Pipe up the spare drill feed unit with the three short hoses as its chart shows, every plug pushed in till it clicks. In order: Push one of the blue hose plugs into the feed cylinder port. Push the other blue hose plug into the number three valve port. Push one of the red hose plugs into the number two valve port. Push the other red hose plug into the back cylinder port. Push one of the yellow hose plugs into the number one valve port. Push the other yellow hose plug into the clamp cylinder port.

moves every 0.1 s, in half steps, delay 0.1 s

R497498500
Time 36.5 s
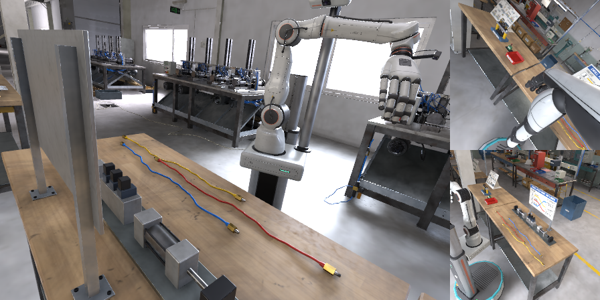C520 R649528450500600500463500407136t521485675i530648677m506649678r482650673l460647646e566467535

B501499495
B502498483
B504496468
B506494454
B507493442
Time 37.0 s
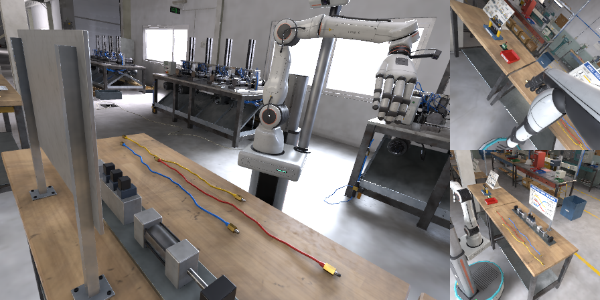C520 R638528443500600500454500411136t521484675i530648677m506649678r482650673l460647646e563467535

B508492435
B508492432
B508492433
B507492439
B506493447
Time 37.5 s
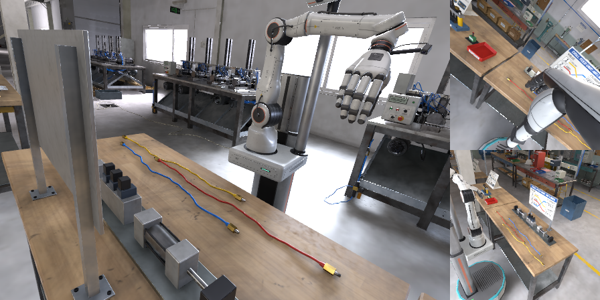C520 R604528428501600500434500425136t521484675i530648677m506649678r482650673l460647646e554467536

B505495461
B503498477
hold
hold
hold
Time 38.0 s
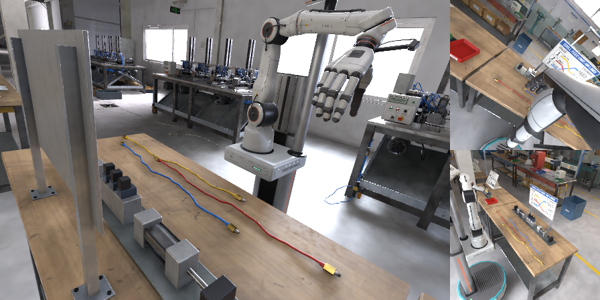C520 R593528425501600500429501430136t521484675i530648677m506649678r482650673l460647646e551467536

hold
hold
Ri499500500m500495500
Ri496500500m500466495r500478502l501493503
Ri494500500m501428470r500439488l503462509
Ri493500499m502428443r503413448l509419487
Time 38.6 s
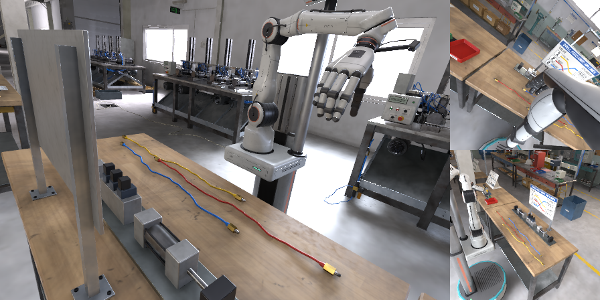C520 R593528425500600500429500430122t521485675i526648677m506607670r482620673l461633652e551467536

Rm503457441r504436425l509419447
Rm502485465r502474444l505454435
Rm501496488r501497477l501492459
Rm500498493l501501487
R497500500t500501500i499500500m500499494r501501494l501502494
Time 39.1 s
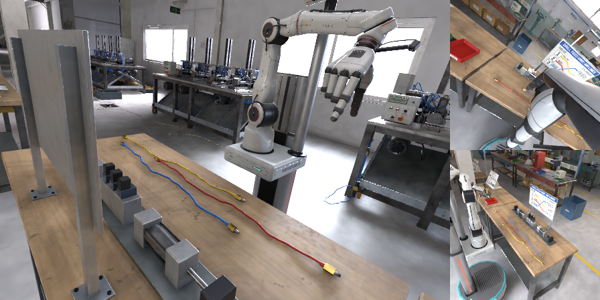C520 R593528425500600500429500430097t521484675i522643678m509562610r486556599l469554590e551467536

R486508495t500507501i500494500
R471520489500500497500t500512501i500490500r500501496
R450536481t499515501i500489500
R433546473498500496500t500513500i500489499
R420558467499500494500t500513500i500489500
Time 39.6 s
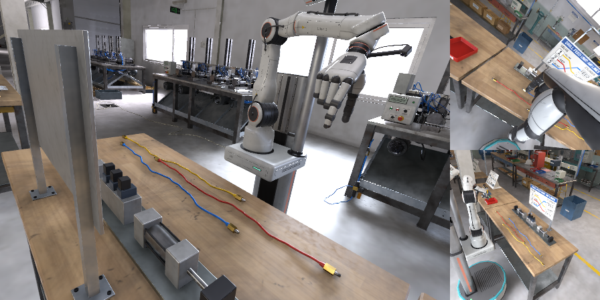C520 R586534422502600500429502430076t521499677i521631678m509562605r486557594l470556585e551467537

R412566461499502494500t500512500i500489500
R409568458496502495500t500512500i500487499
R408568460496500495500t500511500i500488494
R407568462496500495500t500510496i500488486
R408568460495502496500t500509491i502488481
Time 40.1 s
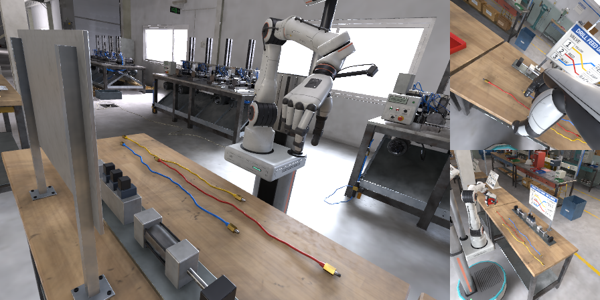C520 R562552410508600501429506430047t521518676i521610674m509562605r486557594l470556585e552467537

R408568460495502496500t501510483i502490486
R408568460495502496500t501506486i502492493
R405570460497502498500t500503490i500498498
R408568460497502498500t501505494i501498500
R410568461495502496500t501504496i500499500
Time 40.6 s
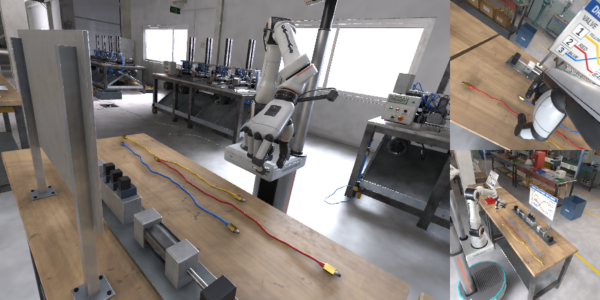C520 R535573398514599500429510430027t523531657i524597656m509562605r486557594l470556585e551468521

R410568461495502496500t501504498
R422568468495502496500
R437570474t500503500
R460564483496502499500t500503499i500498499l500500499
R479560492t500501500i500499500
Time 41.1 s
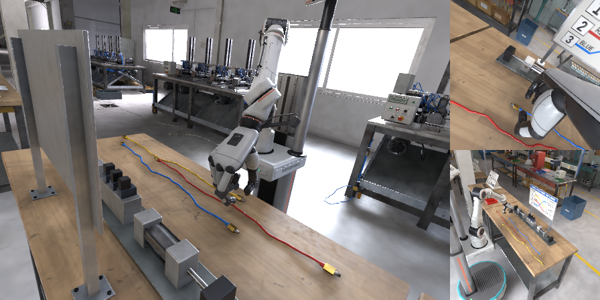C520 R517591390518598499429512431022t523536655i524596657m509562605r486557594l470556585e546472507

R491546499t500501500i500498500
R496534502i500500501l501500500
R498518503i500501500
R500506503i500501500
hold
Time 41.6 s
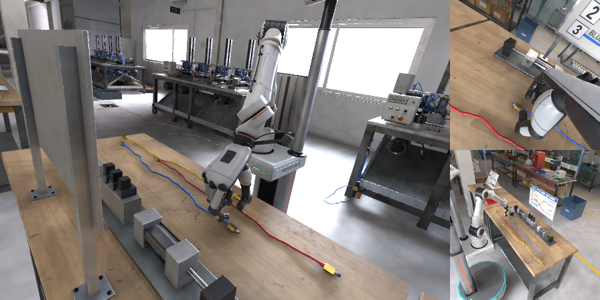C520 R516601389518598497428511431020t523537655i524596657m509561605r486557594l470556584e544475500

hold
hold
hold
R499496504
R498496506
hold
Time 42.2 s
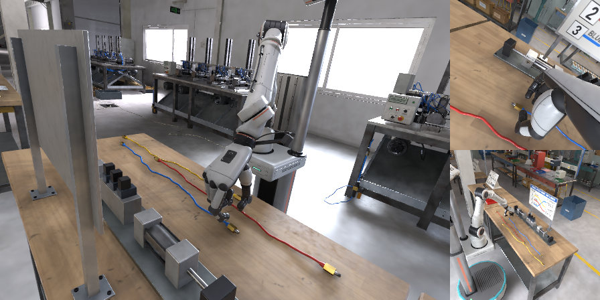C520 R516600389517598497428511431020t523537655i524596657m509561605r486557594l470556584e544475501

hold
hold
R499510502t501504500i500495500
R496524502500502500500t501505500
R496534502500504500500i501495500
R497536500499506502500i501494500
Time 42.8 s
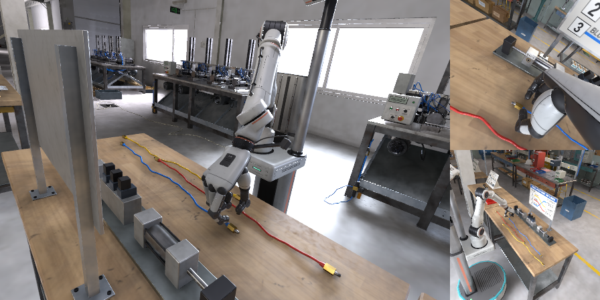C520 R515605389517598497427511432014t524542655i524592657m509561605r486557594l470556584e544476498

R497534500t500501500i501494500
R499526502t500502500i500494500
R498518503t500503500i500494500
R499512502t500504500i500494499
Rt500504500i501494499
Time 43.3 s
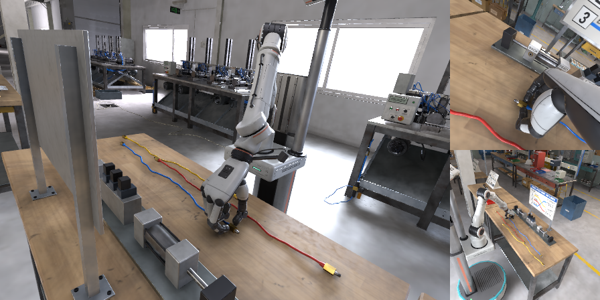C520 R515612388517599497426510433006t524545655i525583657m509561605r486557594l470556584e543478494

R500500503t500504500i501494500
Rt500499500i500499500
Rt500503498i500497497m500500499r500500498l500500499
Rt501506497i501494496m500500495r500500496l500500496
Rt501509496i501492496r500500496l501500496
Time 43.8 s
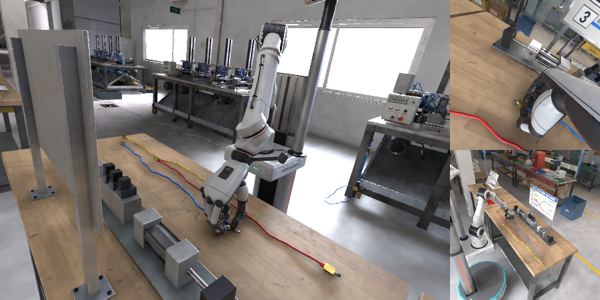C520 R515613388517599497426510433003t524547654i526580656m509561604r486557593l470556584e543478493

Rt501507497i501494497m500500495r500500496l501501496
Rt501506498i501496499m500500496r500500496l501501497
Ri501495498m500500496r500500496l500501497
Rt501507498m500500496r500501496l500501497
Ri501494498m500500496l500501497
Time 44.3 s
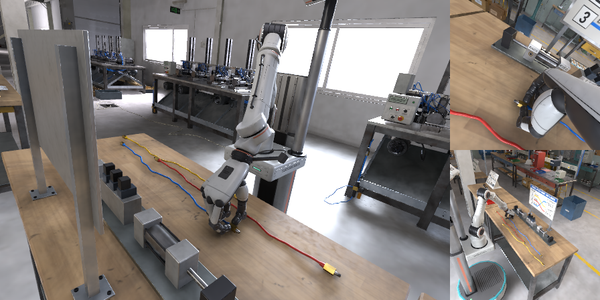C520 R515612388517599496426510433001t525548654i526579656m509562596r486557585l470557577e543478494

hold
R499498502m500501497r499502498l500501498
R498486503
R496474502500502500500
R495466504500510500500t501508497i501493497m500501500r500502499
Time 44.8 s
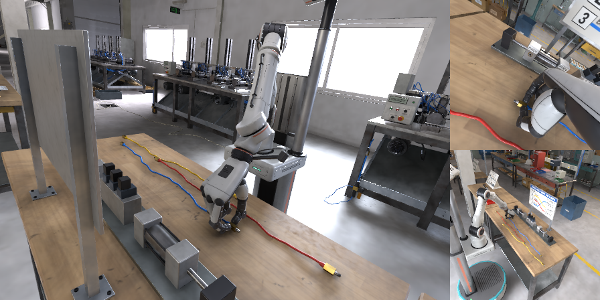C520 R514611388517599497426510434001t525548654i526579657m509563592r486559583l469559574e543478494

R493464502499522502500t501509496i501492496m500501499r500502498
R493460502499532502500
R493456502499538502500t501510496i501490495m500500498l500500499
R490452503498542503500
R485452504499544504500
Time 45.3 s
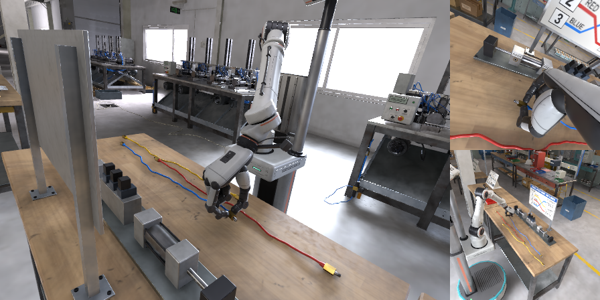C520 R512600388514599491411509455001t524548655i526579657m509563590r486561581l469559573e545476498

R478456503499544504500m500501499r499501498l500500499
R470460503500544503500
R465468504500546503500
R461476506500546503500
R456486505502544504500
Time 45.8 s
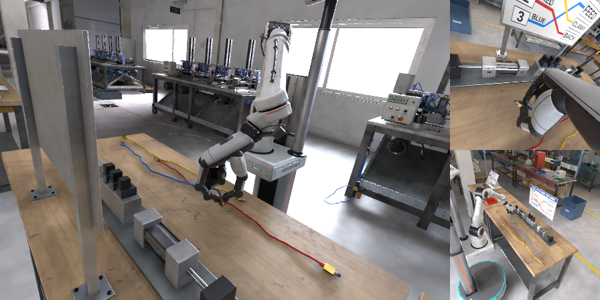C520 R503590389506599485400506500002t524548655i526578657m509564589r485561579l468559572e546477495

R454494506502544504500
R452500507501546506500
R451504506501546506500
R453508503502544504500
R456514500502544504500
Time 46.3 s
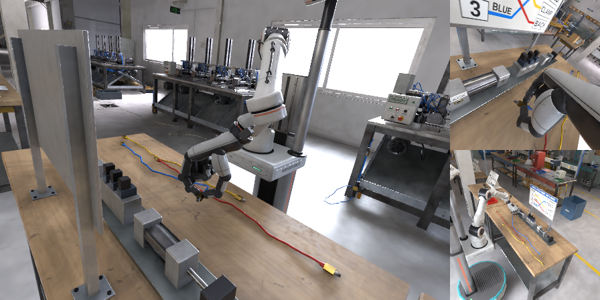C520 R491590390498599485407503537002t524548655i526578657m509564589r485561579l468559572e544482487

R462520497500544503500
R469526495500540503500
R479528492502534504500
R485528489502528501500
R485530487500518500500
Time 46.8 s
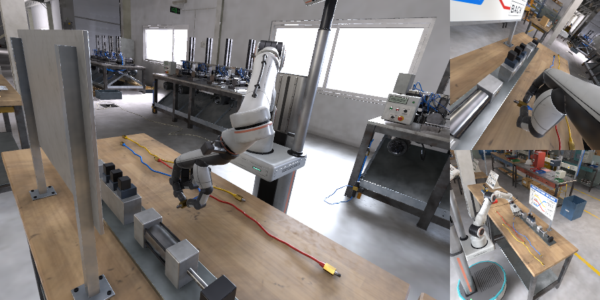C520 R482597388490599489429501571002t524548655i526578657m509564589r485561579l468559572e538497470

R481528486
R481518486
R485506487
R491500491499500502500
hold
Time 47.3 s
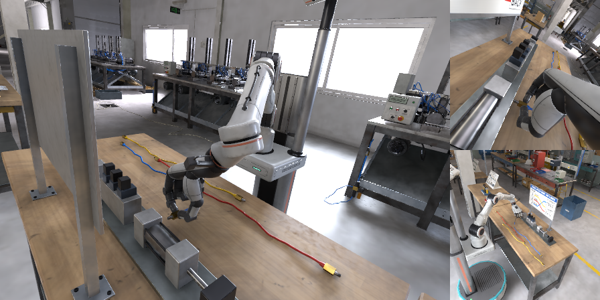C520 R478602384490599490431500573002t524548655i526578657m509564589r485561579l468559572e535504465

R500496503
hold
hold
R492500497499500502500
R485500489
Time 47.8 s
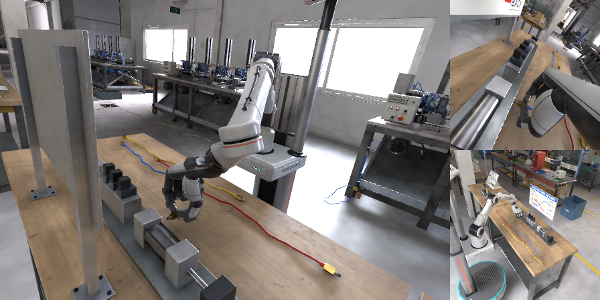C520 R477602384489599489431500573002t524548655i526578657m509564589r485561579l468559572e535504465

R482500487496502502500
R484500488
R487498491
R490498493
R494496495
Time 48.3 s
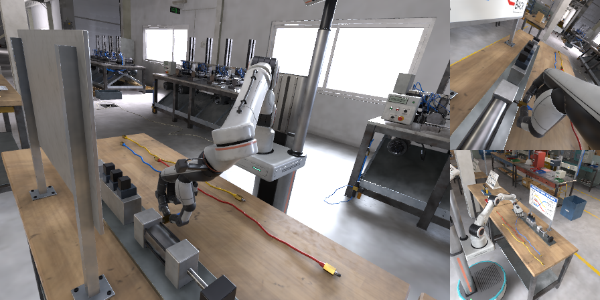C520 R474603380488599488432500573002t524548655i526578657m509564589r485561579l468559572e534508463

R494498498
R494498498
R494498498
R497496498
hold
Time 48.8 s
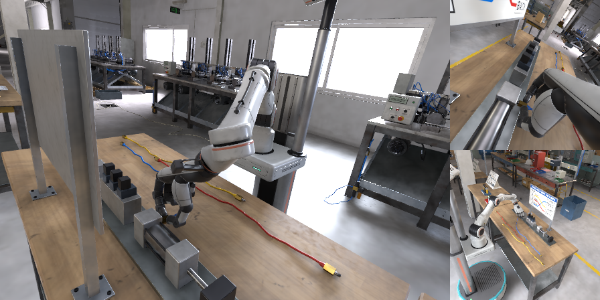C520 R472603379488599488432500573002t524549655i526579657m509564589r485561579l468559572e533510462

hold
R498498499t503512495i502488493m500500501
R497496498t504519491i504482489m500499502r500499501l501500501
R494496495500502500500t504523488i505478486m500499501r500500501
R494498495t504524488l501500500
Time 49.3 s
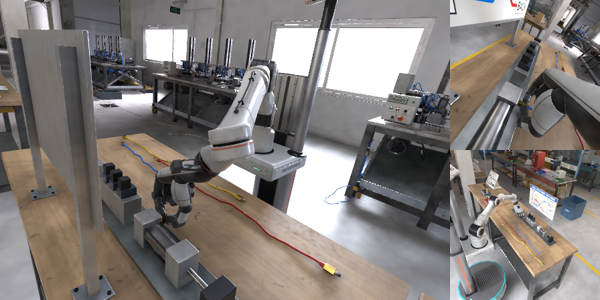C520 R472603379488599488433501574001t524549655i526579657m509563590r485561580l469559573e533511461

R492498494499502502500i505477486m500501499r500501499
R489496492497502500500
R487496491498502499500
R485496489500502500500
R487498491
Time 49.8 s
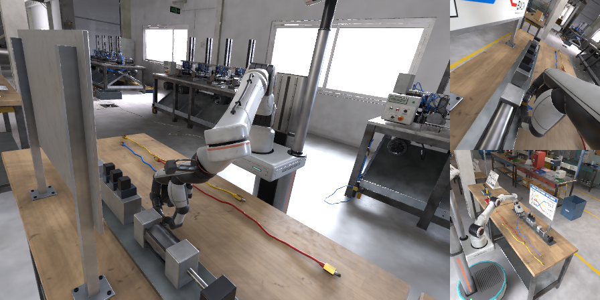C520 R470603377488599488435501576001t522550655i526579658m509564589r486561580l469559572e532514460

R487498491
R489498492500500500500
hold
hold
R497498500
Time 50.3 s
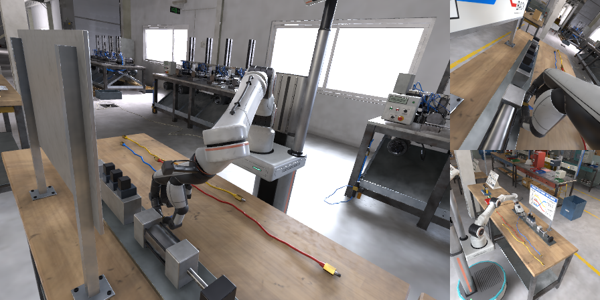C520 R470603377487599488435501576000t520550654i526579658m509564589r486561580l469559572e531516459

R502498507
R504498508
hold
hold
R500498503t504518491i504482489
Rt501506498i501494497
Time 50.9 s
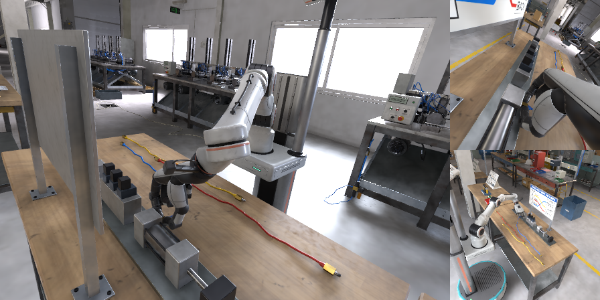C520 R470602377487598488435501576001t522550655i526579658m509564589r486561580l469559572e532514460

R500498503t500499500i500501500
R500496503t500498500
Rt500498500i500502500
R500496503t500497500i500502500
Rt501495500i499507500m500499502r500499502l500499502
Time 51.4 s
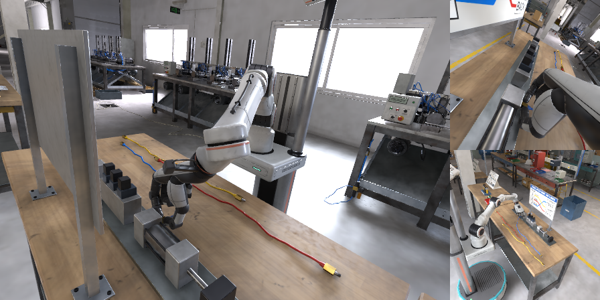C520 R470602377488599488435501576004t521547655i526581658m509564589r486561580l469559572e532514460

Rt501490501i498512499m500499508r500500505
Rt501489502i498513499m500499508r500497508l501498507
Rt501494500i499508499m500500509r500499504l501499504
Rt502499498m500499508r500496506l502497505
Rt501502498m500499507r500497505l501498504
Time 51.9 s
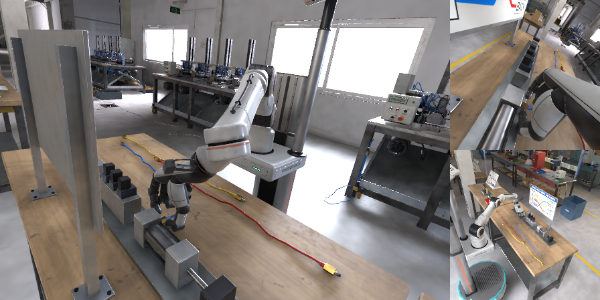C520 R470602377487599488435501576022t523536656i524595657m509563600r486559587l469557578e532514460

R500496503l501498504
R502480507r500500503
R505460511r500501502l500501502
R502438528r500501502
R493430547500502500500l500501502
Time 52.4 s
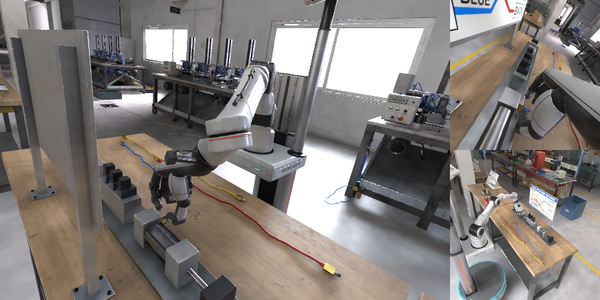C520 R471597378487598488435501576020t524538654i524595657m509562605r486557593l470555583e532511461

R473444574498514499500
R455470596500528497500
R442490606500534497500
R439496607501534498500
R439500607501534498500
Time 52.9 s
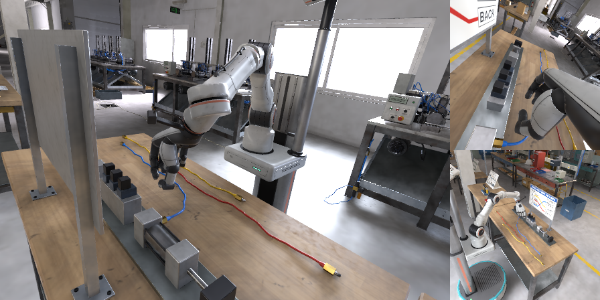C520 R459587403486598489453503588019t524538654i524595657m509562605r486557594l469555585e527495476

R439502607501534498500
R438502608501536498500
R439502607501536498500
R439502607501534498500
R438502608501534498500
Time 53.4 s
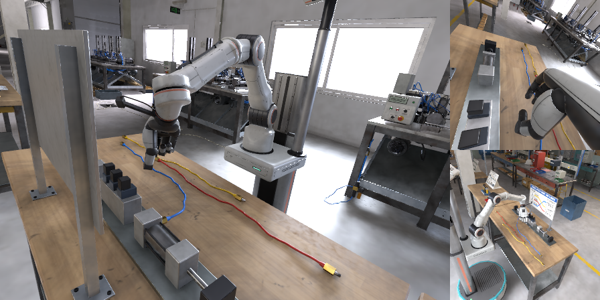C520 R443587432485599492483505598019t524538654i524595657m509562605r486557594l469555585e519490486

R439500607500534500500
R438502608500536500500
R439502607500534500500
R440500605500534500500
R440500605500534500500
